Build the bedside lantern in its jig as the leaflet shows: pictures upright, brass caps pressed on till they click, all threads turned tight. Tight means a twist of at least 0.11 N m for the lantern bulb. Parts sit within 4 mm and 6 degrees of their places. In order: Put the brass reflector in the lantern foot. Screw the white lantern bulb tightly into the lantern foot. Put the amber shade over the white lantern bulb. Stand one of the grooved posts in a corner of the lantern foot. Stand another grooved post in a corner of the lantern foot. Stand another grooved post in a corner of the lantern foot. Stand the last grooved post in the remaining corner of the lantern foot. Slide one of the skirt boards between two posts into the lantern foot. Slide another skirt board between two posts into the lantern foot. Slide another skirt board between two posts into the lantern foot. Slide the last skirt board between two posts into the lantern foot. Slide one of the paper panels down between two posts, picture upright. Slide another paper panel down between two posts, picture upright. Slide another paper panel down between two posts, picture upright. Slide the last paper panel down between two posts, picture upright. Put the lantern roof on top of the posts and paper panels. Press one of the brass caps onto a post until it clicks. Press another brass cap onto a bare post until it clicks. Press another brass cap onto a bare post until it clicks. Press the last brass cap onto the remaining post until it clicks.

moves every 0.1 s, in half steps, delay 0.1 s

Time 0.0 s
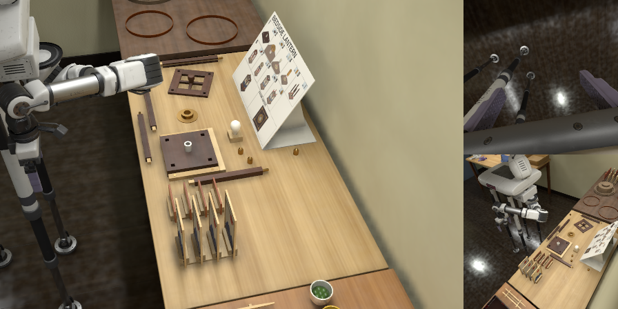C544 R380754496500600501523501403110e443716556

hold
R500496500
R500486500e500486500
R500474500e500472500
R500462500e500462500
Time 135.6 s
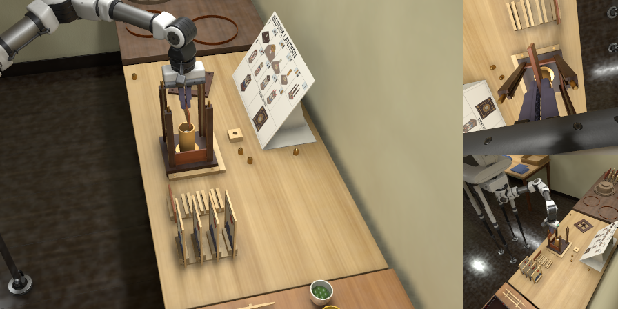C544 R472745563501600494403500477004e386688596

R546440588498500498500
R540454578
R526490552
R512522522
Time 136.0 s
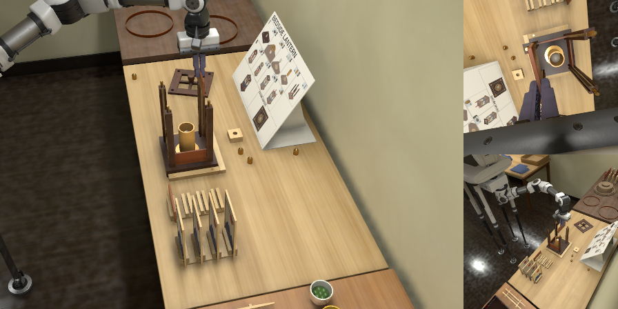C544 R480734581502600492403500477004e390688592

R506524506
hold
hold
hold
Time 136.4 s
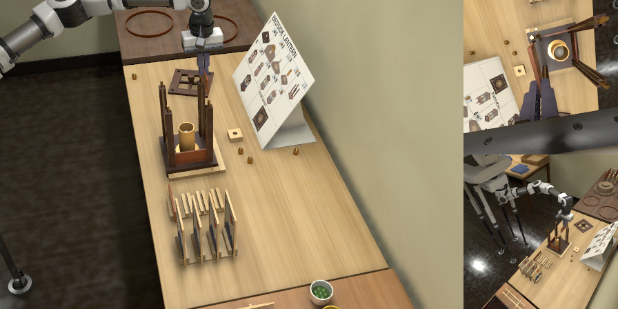C544 R481737582502600493403500477004e390689592

R500504498
R500508498498500500500
R500510498
R500510498498500500500
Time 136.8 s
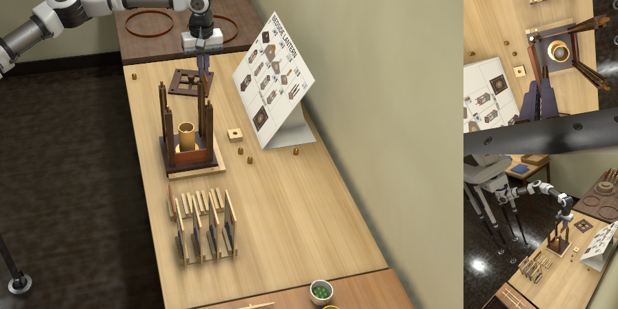C544 R481738582502600492403500477004e390690592

R500512498498500500500
R500512498
R500512498
R500512500
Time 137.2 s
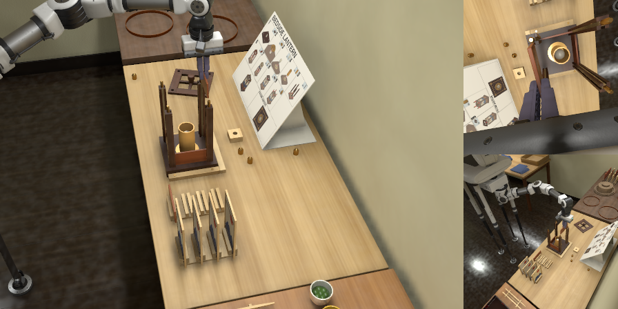C544 R481741582502600491403500477004e390691593

R500510500
R502510500
R502510500
R500510500
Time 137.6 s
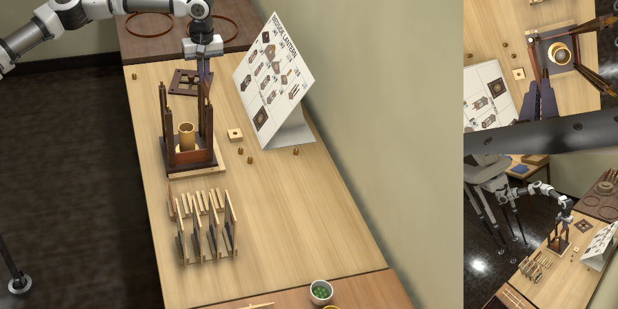C544 R482743582502600491403500477004e390692593

R498510500
R500508500
R500508500
R500508500
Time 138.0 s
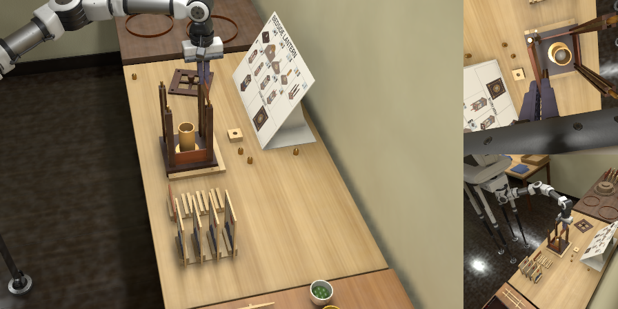C544 R481745582502600492403500477004e390693594

R500500500
R502500500
hold
hold
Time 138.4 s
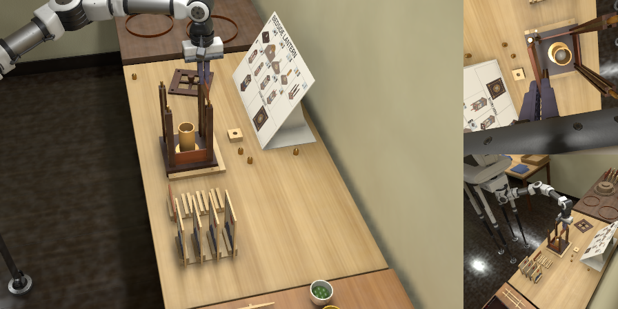C544 R481745582502600491403500477004e390693593

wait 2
R500500500
R500498500
R500496500
hold
R502498502
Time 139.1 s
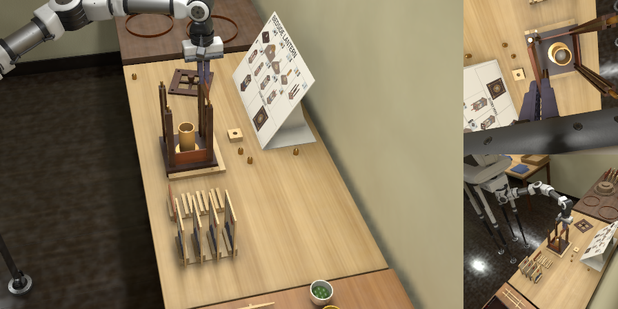C544 R481744582502600491403500477004e390693593

R502504502
R500508500
R500508498
R500506500
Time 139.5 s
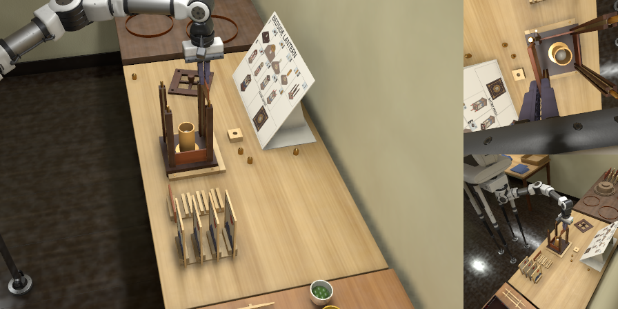C544 R482745582502600491403500477004e390693593

R500504504
R500504506
R500506504
R500508502
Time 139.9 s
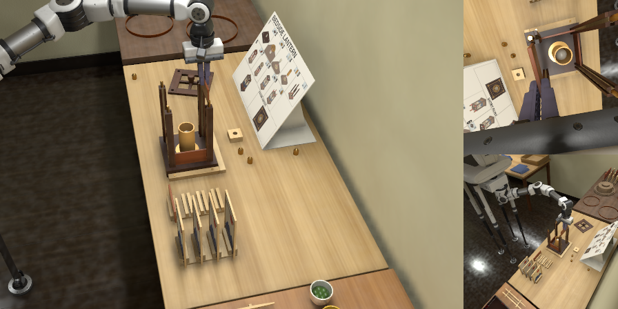C544 R482746582502600491403500477004e390694594

R500508500
R500506500502500500500
R500506498504500500500
R500506494506500502500
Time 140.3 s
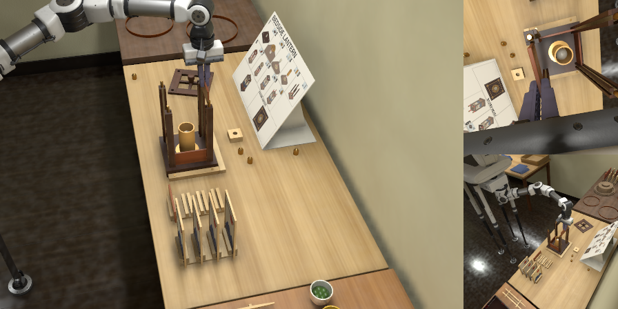C544 R482748582502600493403500477004e390694594

hold
R500502498
hold
hold
R500526498504500500508
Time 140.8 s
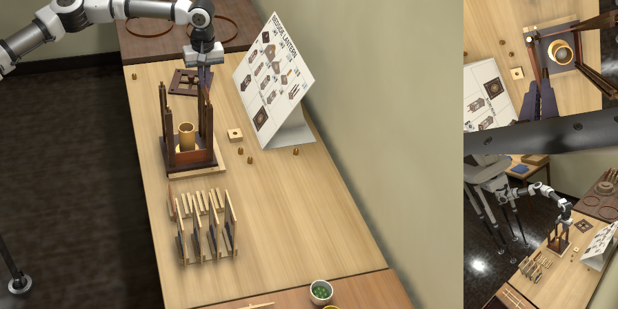C544 R482749582501600494403500477004e391694593

R500552498508500504500
R500570498506500510500
R502578498500500514500
R500586500498500516500
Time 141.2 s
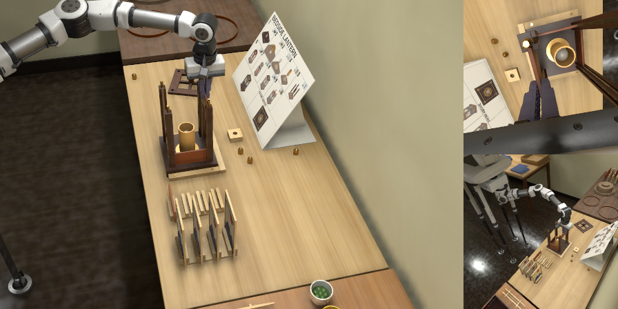C544 R482762581495600498403494477005e394700591

R500590500498500516500
R500594500498500510508
R500598500
R498598500
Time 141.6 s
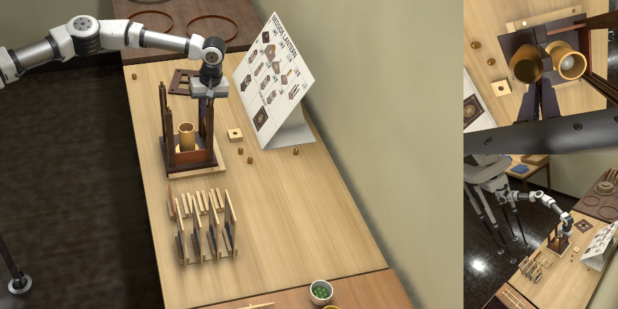C544 R482782581488599496403487477006e399711587

R498594500
R500574500
R500552500
R498534500
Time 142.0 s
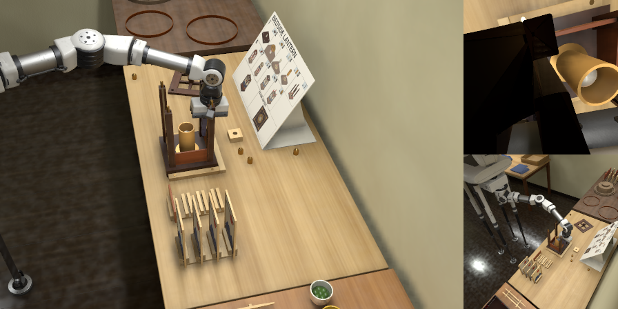C544 R482798581488599496403488477006e400720585

R498524500500500502514
hold
hold
hold
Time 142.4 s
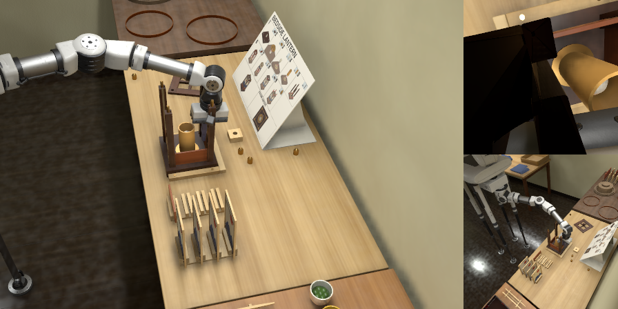C544 R482801581488599497403487478006e401722584

hold
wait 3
R500500500
hold
hold
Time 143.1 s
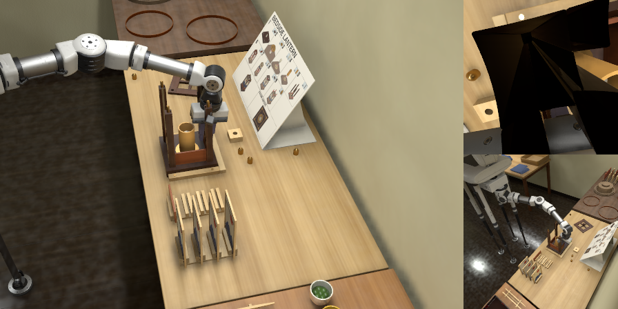C544 R481801581487599496403487477020e401722584

hold
hold
hold
hold
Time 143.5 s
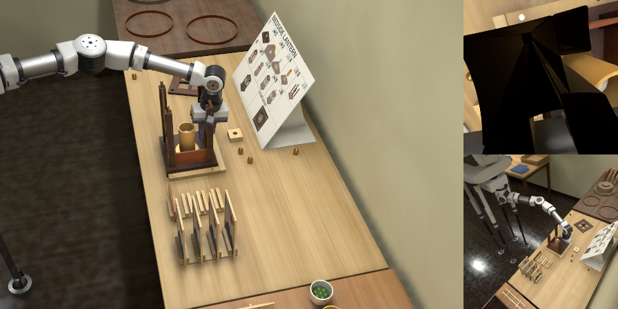C544 R482801581487599496403487478020e401722584

hold
hold
hold
hold
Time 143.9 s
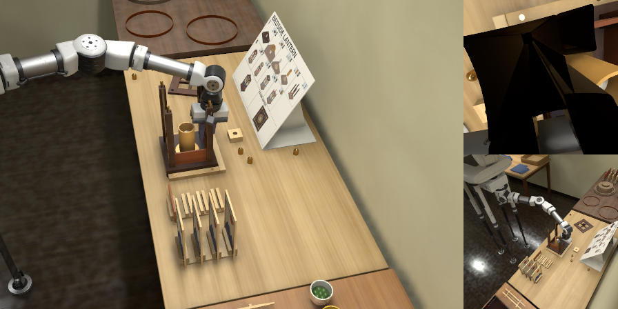C544 R482801581487599496403487478020e401722584

hold
hold
hold
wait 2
R500468500
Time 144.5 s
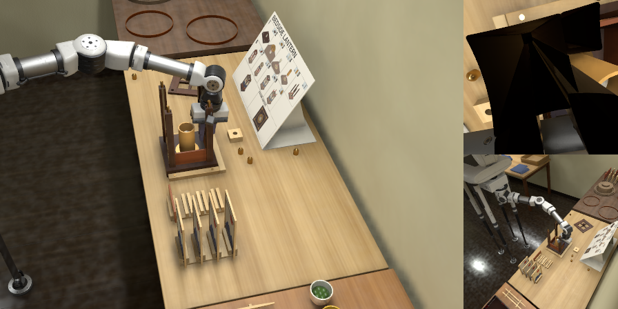C544 R482801581487599496403487478020e401722584

R498432500
R498402500
R498390500
R500382500498508500500
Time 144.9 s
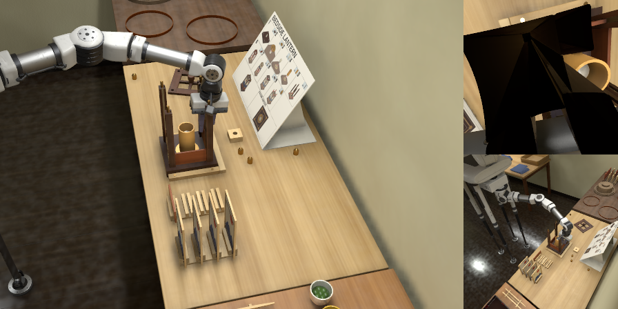C544 R481785581488599497403487477020e399712587

R500380500498522498506
R498378500500550498500
R496378496502576498500
R492390480502590496500
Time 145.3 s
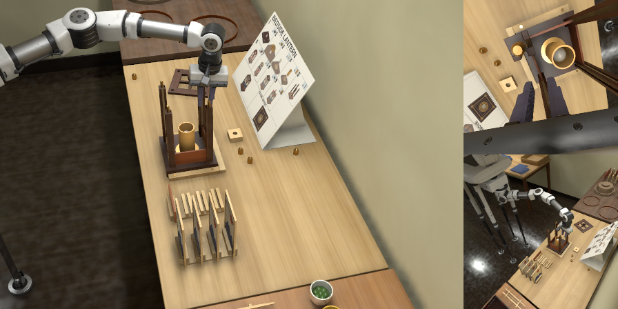C544 R481759581488599499401488504021e398698586

R486408460500594496500
R476436434498596496500
R466460408498596498500
R460482392498592498500
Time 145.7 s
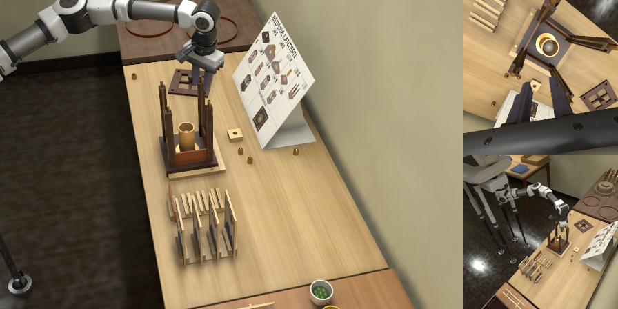C544 R478741570493600505427491568026e393689588

R458498384498590498500
R458516386496592498500
R462530388496594500500
R466552400496596500500
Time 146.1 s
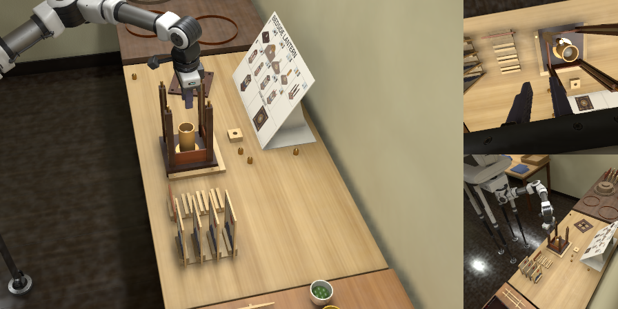C544 R469742546499600506487494599026e393689589

R470572412496596500500
R476592430496594502500
R480606442496592504500
R484616452496590504500
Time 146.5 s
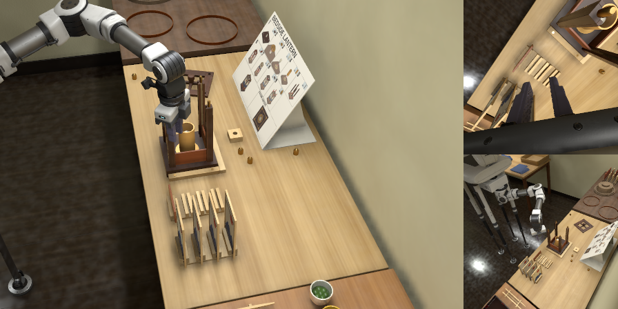C544 R463758528501600504556496583026e397700588

R486618458496588502500
R486612464496578502500
R488602470498564502500
R494580482500540500500
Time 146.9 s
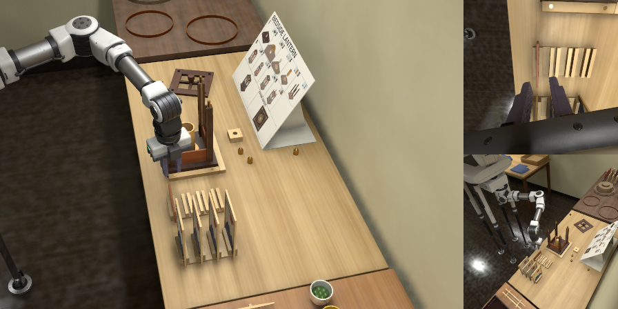C544 R460783520500600500593500536026e400713586

R498558492500518500500
R500530500
hold
hold
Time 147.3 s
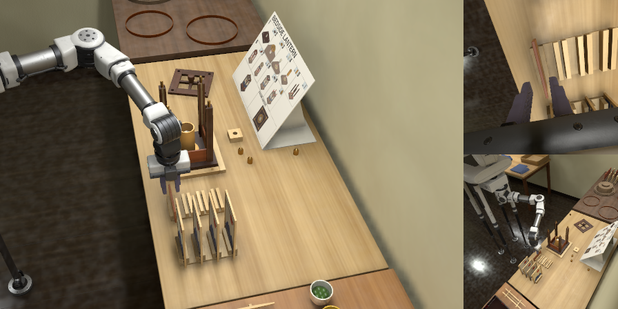C544 R459794518499600501597500523026e401717585

hold
R502524502498500498500
R502548504
R502556504
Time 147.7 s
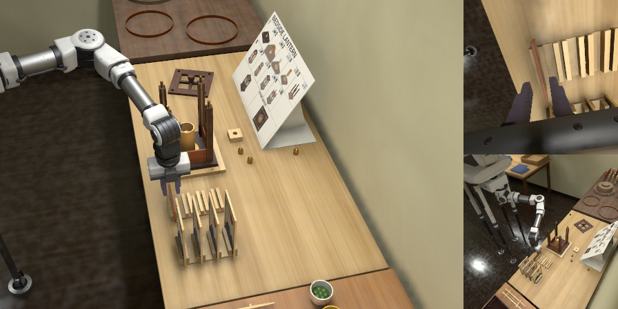C544 R459799519500600500597500523026e400720585

R500548500500500500474
R500528500
hold
R500500500
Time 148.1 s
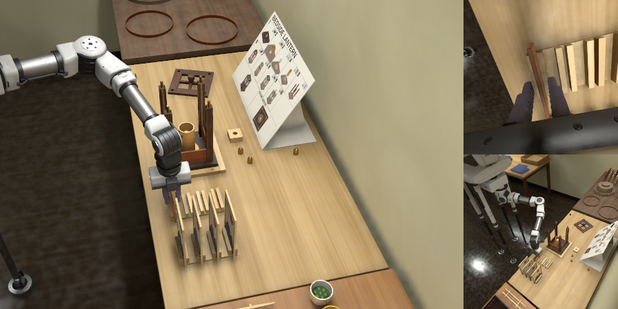C544 R459805519500600500597500523008e401723584

hold
hold
R500496500
R500472500e498494504
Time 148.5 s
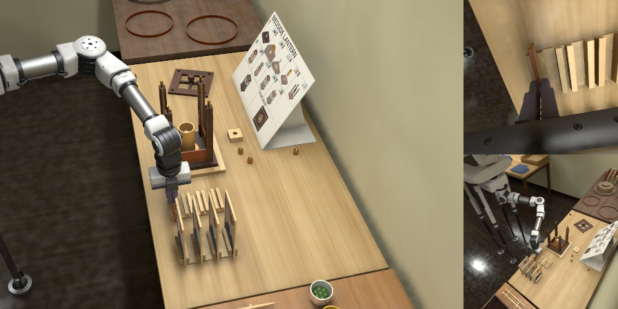C544 R459805519500600500597500523004e401723584

R500442500
R500420500500502500500
R498406500
R498392500500504500500
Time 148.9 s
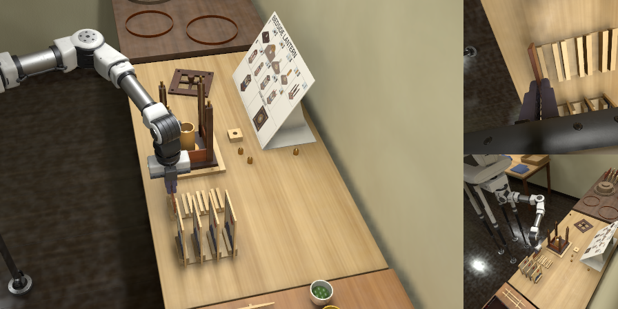C544 R459789519501600500598499522004e400716586

R500384500500504500500
R500382500500504502500
R498388500500504502500
R498410500500504500500
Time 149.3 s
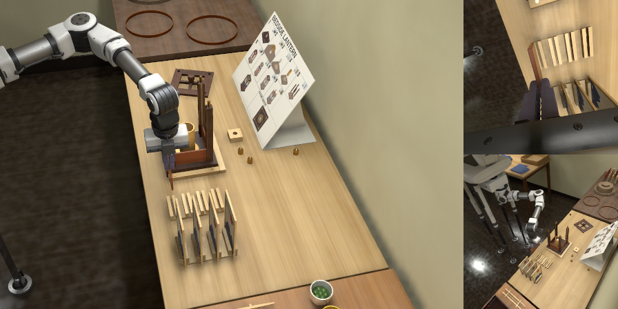C544 R459764519500600499598500519004e399703586

R500436500502504500500
R500468500
R500490500
hold
